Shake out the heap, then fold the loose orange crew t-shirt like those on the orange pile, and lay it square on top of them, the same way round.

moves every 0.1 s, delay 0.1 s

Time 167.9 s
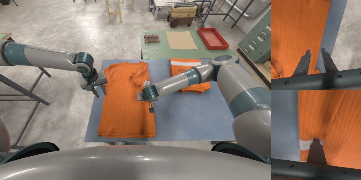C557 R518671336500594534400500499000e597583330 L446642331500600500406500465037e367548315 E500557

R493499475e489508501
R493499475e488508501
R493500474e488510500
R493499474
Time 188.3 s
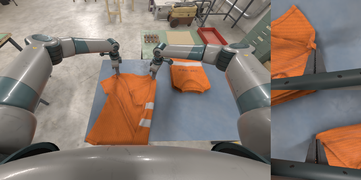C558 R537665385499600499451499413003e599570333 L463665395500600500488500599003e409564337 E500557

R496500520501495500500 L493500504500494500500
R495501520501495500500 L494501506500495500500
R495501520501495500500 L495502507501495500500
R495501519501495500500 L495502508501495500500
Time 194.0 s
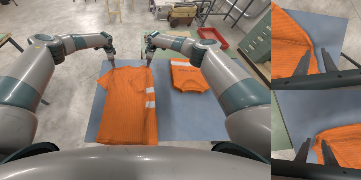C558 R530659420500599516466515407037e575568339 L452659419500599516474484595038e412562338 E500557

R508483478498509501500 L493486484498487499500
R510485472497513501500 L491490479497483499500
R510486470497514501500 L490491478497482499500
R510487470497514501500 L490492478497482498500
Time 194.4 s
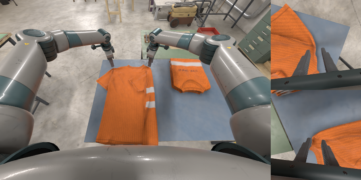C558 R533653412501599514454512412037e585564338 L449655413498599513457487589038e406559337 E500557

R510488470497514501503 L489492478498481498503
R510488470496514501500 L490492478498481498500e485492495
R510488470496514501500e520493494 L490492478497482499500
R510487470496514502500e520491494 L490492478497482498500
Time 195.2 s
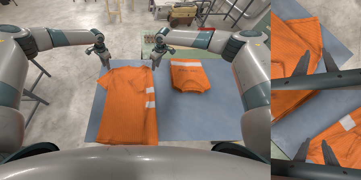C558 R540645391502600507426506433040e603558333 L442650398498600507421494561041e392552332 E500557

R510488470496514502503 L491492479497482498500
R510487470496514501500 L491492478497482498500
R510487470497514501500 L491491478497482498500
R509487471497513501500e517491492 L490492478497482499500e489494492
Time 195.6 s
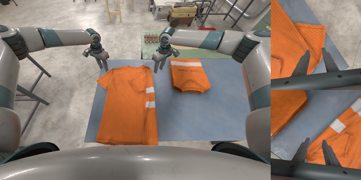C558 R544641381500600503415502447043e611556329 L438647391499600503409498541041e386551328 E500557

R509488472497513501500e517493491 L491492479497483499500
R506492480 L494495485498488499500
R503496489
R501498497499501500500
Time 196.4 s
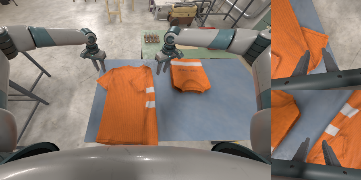C558 R546638374500600500410500457043e616553327 L436645386500600500403500526041e382548326 E500557

R473501475500504500500 L497502496500489500500
R463503466500505500500 L496504495500486500500
R461503464500505500497 L496504495500485500500
R460503463500505500500e479503511 L497504494500484500500
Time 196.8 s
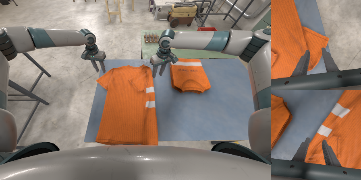C557 R535639364500600500408500462041e611555329 L435646385500600500401500511041e381549325 E500557

R461502464500505500500 L497504494500484500500
R461502464500505500500 L497504494500484500500
R460503463499505501500 L497505495500485500500
R460503463499505501500 L497505495500485500500e499501499
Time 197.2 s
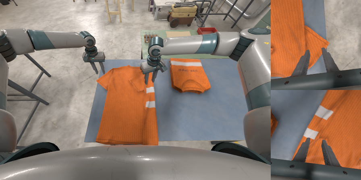C557 R521640351500600500405500468040e602557333 L434648383500600500400500491041e380550324 E500557

R461502464500505500500 L497504495500485500497
R461502464500505500500 L497504495500484500497
R461502463500505500497 L497503494500484500500
R461503463500505501497e461509509 L497504494500484500500
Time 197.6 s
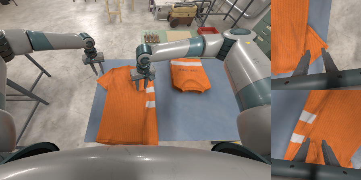C557 R506640339500600500403500474037e590559338 L432650382500600500404500472038e379550324 E500557

R461503463500505501500e459509508 L497504494501484500500
R461503464499505500500e457509507 L497504495501485500500
R462503464499505500500e457510506 L498505494500485500500
R464505465500505500500 L499504496500488500500
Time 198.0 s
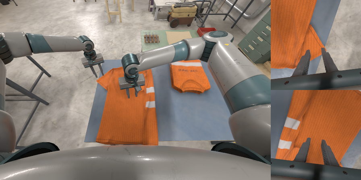C557 R492643326500600500402500480037e575563341 L431653380500600500411500454038e377551323 E500557

R467507465500504501500 L499503497500491500500
R469508466500504501500 L500502498500493500500
R469509466500503501500 L500501498500494500500
R469510466500503500500 L500502498500494500500
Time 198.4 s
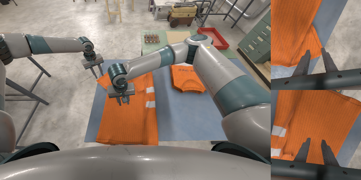C557 R480645314500600500401500485037e560568341 L431654379500600500417500445038e377552322 E500557

R469510466500503500500 L500502498500494500500
R469509466500504500500 L500502498500493500500
R469509467500504501500 L500502498500493500500
R469509467500504501500 L500502498500494500500
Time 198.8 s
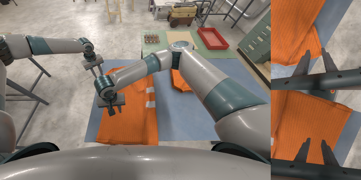C557 R469649303500600500401500490037e545573338 L431655379500600500422500438038e377553322 E500557

R469510466500503501500 L500502498500494500500
R469509466500503500500 L500502498500494500500
R469509466500503500500e460511485 L500502498500494500500
R469509466500503500500 L500502498501494500500
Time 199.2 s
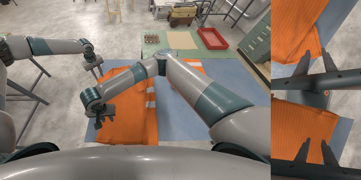C557 R457653291500600500400500494037e530579334 L430656379500600500426500432038e377553322 E500557

R469510466500503501500 L500502498501494500500
R469510467500504501500 L500503498500494501500
R471509469500504501500 L500502498500494500500
R481505478 L501501499500496500500
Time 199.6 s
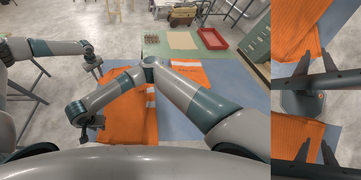C557 R446657280500600500400500499037e516583327 L430658379500600500432500427038e377554322 E500557

R491502488
hold
hold
hold
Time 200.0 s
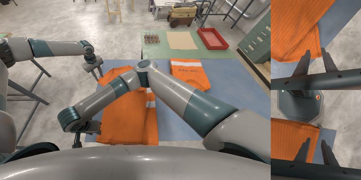C557 R444658277500600500400500499037e513584325 L430658379500600500433500426038e377555322 E500557

R501511497 L499511497
R501523495e503521492 L498523495
R502532493e506534487 L497532494
R502533494e506533487 L498531494
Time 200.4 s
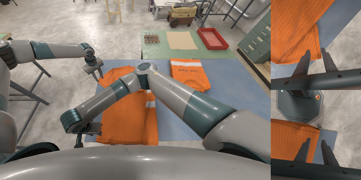C557 R444664276500600500400500499037e514591323 L429665378500600500433500426038e378558322 E500557

R502525495e505525490 L500523496
R501515497e505519492 L500515497
R501508498e505516493 L501508499
R501507499e505515493 L501506498
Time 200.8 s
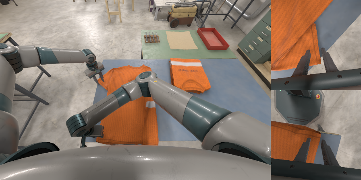C557 R444671275500600500400500499037e516599319 L429672377500600500433500426038e378562322 E500557

R501507500e504511495 L501506499
R501506499 L501506499
R501504499
R501502499500500500495 L501501499500500500495
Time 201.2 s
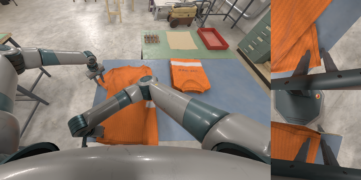C557 R444674275500600500400500499037e517602318 L429674377500600500433500426038e379564323 E500557

R502501499 L501501500
R502501499500500500491 L501501500500500501494
R503501499 L502501501
R503501499500500501495 L502501501500499501495
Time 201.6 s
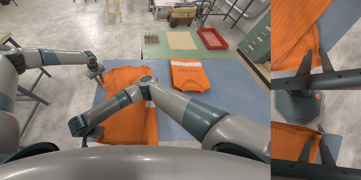C557 R444674275500600500400500499026e517602318 L429674378500600501433500426026e379564323 E500557

R504501499 L502501501
R504501499500500500495 L502501501500500500495
R505501499 L502501501
R504501500500500500494 L502501500499500500495
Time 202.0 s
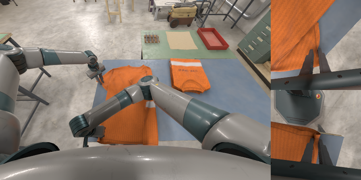C557 R445674275500600500400500499016e518602318 L430674379500600501433501426016e380564323 E500557

R504501500 L503501500
R504501500500500500497 L503501500500500500497
R505501499 L503501501
R505501499500500500495 L502501501500500500495
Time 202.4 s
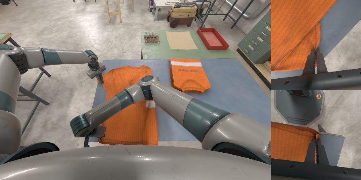C557 R446674275500600500400500499005e518602319 L430674379500600501433501426006e381564324 E500557

R505501499 L503501501
hold
L502501500
R503501500 Le504499503
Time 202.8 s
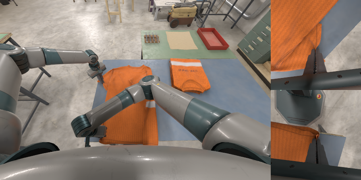C557 R447674275500600500400500499002e519602319 L431674380500600500433500425003e382564324 E500557

hold
hold
hold
hold
R503496499 L504494499500502500500
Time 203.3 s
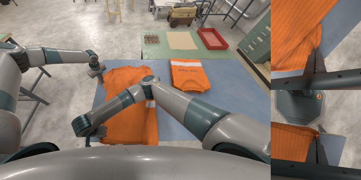C557 R447674275500600500400500499002e520602319 L431674380500600500433500426003e382563325 E500557

R505491499 L506486500500504500500
R506487499 L508480501500505500500
R506485499 L508477500500505501500
R505484499 L508477499500506501500
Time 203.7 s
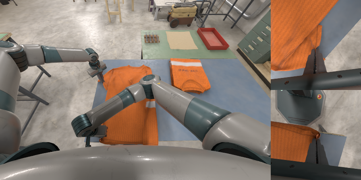C557 R448671275500600500400500499002e520601320 L433669380500600500430500429003e382560325 E500557

R505485499 L507478500500506500500
R503490499 L505485500
hold
hold
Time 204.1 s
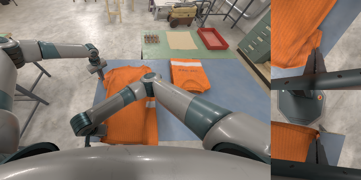C557 R450667275500600500400500499002e521600321 L435663380500600500426500433003e382558325 E500557

R501499499
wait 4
L502499499
hold
hold
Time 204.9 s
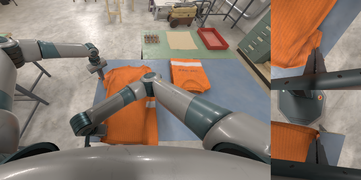C557 R450666275500600500400500499002e521599321 L435663380500600500426500433003e382558325 E500557

hold
hold
R505497499500500503500 L507494499501505502500
R508494499500500505500 L514489499501510504500
R511492499500500507500 L520485499502513506500
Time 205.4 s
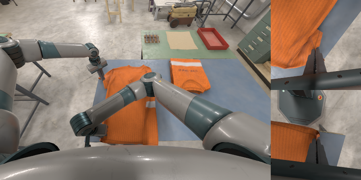C557 R451666275498600500400498499002e523600322 L437662380499600501424500435003e384557326 E500557

R512491499500500507500 L521485499502514507500e520489513
R512492498500500507500 L520486499501514507500e520487512
R511492498500500507500 L519485499501514506500
R511492498500500507500 L520485499501514505500
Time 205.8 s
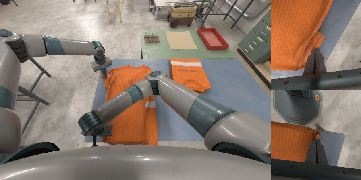C557 R454663275489599500401489499002e530600324 L443657380492600504414495449003e390552330 E500557

R511492498500500507500 L521486499502514506500
R513492499500500507500e524500508 L524488500501513506500
R515494499500500507500e526500508 L528490499500513507500
R517495500500500507500 L530491499500513507500
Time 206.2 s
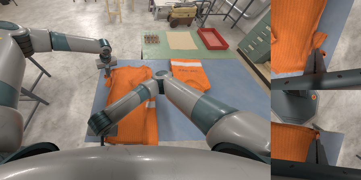C557 R458661275481598500402481499002e538601327 L451653380486599507407489464003e398549334 E500557

R517495499500500507500 L530491499500513507500
R517495499500500507500 L530492499500514506500e533495512
R516495498500500507500 L530492499500513506500e534494511
R517495499500500507500 L531492499500513506500e537495511
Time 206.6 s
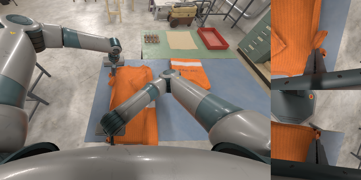C557 R464659275472596500404472499002e548602327 L461650380479597510404481480003e409547338 E500557

R517496499500500507500 L531493499500513507500
R517498499500500507500 L532497499499514508500
R517501499500500508500 L533501499498514508500
R517503499500500508500 L534505498498514508500
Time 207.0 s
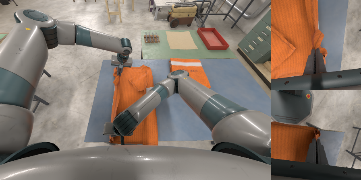C557 R469658274464593500407464499002e560604327 L472649380473595513404473496003e423547342 E500557

R518504500500500508500 L534506499498514508500
R518504499500500508500 L533506499498514508500
R517504499500500508500e545504491 L533506499498513508500e548508502
R517504499500500508500e545502490 L533505499499513508500
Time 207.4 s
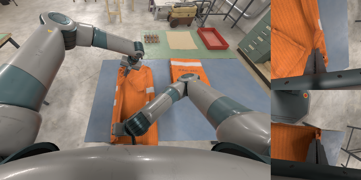C557 R475660275455589500411455499002e575607324 L483651380466593515408464513003e438550343 E500557

R517504499499500508500 L533506499499514508500
R516506499500500508500 L530509499498513508500
R514508499500500507500 L527513499497511507500
R512510499500500506500 L524516499497510507500
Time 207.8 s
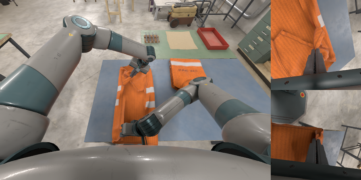C557 R481662275447585500415447499002e590609319 L495654380459589519415455528003e454554342 E500557

R511510499500500506500 L524517499497510507500
R511510499500500506500 L524517499497510507500
R512511499500500507500 L524516499498510507500e535531488
R512511499500500507500 L524516499498510507500e533535486
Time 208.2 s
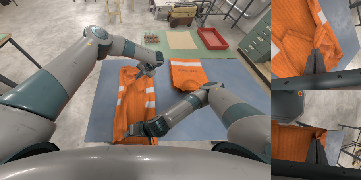C557 R485666275441581499419441499002e602610312 L504661380454586520424450540003e467562339 E500557

R511510500500500506500 L522515499498509506500e530536485
R507506499 L514510500498507504500e523525489
Le510513494
hold
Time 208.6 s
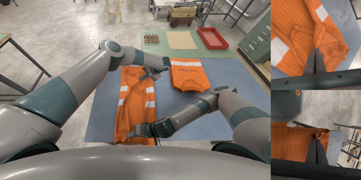C557 R489669275435576499424435499002e609610307 L510666381450584522431446549003e474571335 E500557

L498499499
hold
hold
hold
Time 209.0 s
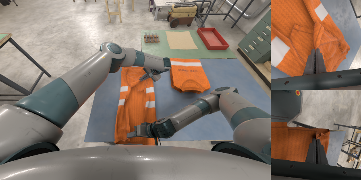C557 R489669275436577499423436499002e610610307 L511666381450584523432446549003e474571335 E500557

hold
R498500499 L498499499
hold
hold
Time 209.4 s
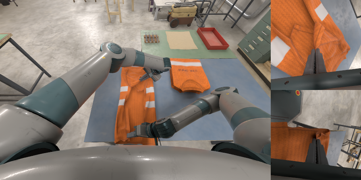C557 R489669275436577499423436499002e609610307 L511666381450584523432446549003e474571335 E500557

hold
hold
R501500499 L500500498
R502500498500500498500 L501501497
R503500498 L502502497
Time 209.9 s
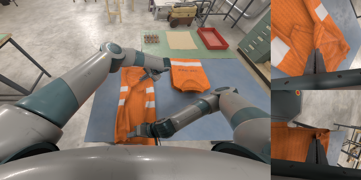C557 R489669275436577499423436499002e610610307 L511666380450584522432446549003e474571335 E500557

R503499498500500497500 L502502498
R503500498
hold
hold
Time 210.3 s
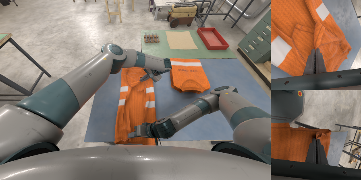C557 R490669274438579499421438499002e609610308 L511667380450584523432446549003e475572334 E500557

R499499499
hold
hold
hold
L498499499
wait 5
R500499499499500499510e497493508 L500498498500500500510
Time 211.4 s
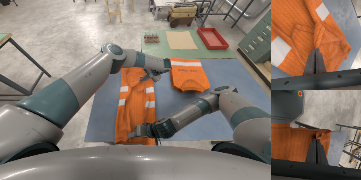C557 R490669274438578499422438499002e609610308 L511667380450584523432446549003e475572334 E500557

R501498499498500497513e495491512 L500498498500500500513
R501496500497500496500 L501497498
R501496500496500496508 L500497498500500500507
R500496500496500496500 L501497498
